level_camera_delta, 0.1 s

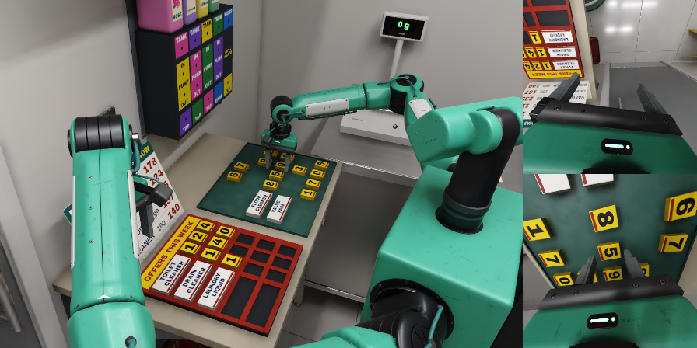R 92 781 1214, 0 100 0, -95 0 30, 53. L -209 519 530, 0 100 0, -52 0 -85, 110. Camera 1730, 3 56 83, 100 -5 0

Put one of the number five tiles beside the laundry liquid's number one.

R500509500500499500500 L500500500500500500500
